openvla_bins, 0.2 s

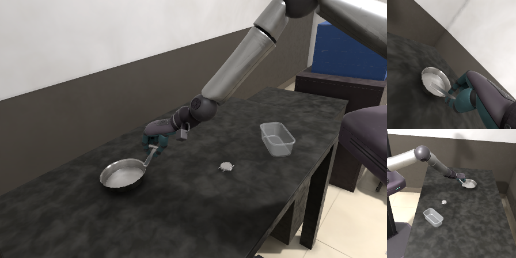R -132 75 786, -24 78 57, -95 -32 5, 1, tips 15 36 124, 16 59 125, 7 45 63, -10 43 56, -22 42 50. Camera 537, -9 -87 -48

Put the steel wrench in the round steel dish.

109 131 131 128 135 113 0 128 128 128 128 128 128 128 128 128 128 128 128 128 128 128
